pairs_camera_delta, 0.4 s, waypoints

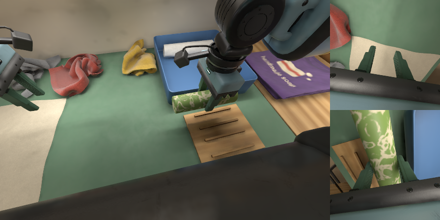R 117 -32 358, 0 53 85, -22 -83 52, 50. L -341 -29 321, -1 53 85, 20 83 -52, 40. Base. Head -12 58. Camera 391, 0 -53 -85

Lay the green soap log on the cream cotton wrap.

R: position x=-44 y=-6 z=-2 rotation rx=+0.1 ry=+0.4 rz=+0.8 grip=-6 | L: position x=+0 y=-1 z=-1 rotation rx=+0.1 ry=+0.0 rz=+0.0 | head pan=+0.1 tilt=-0.1
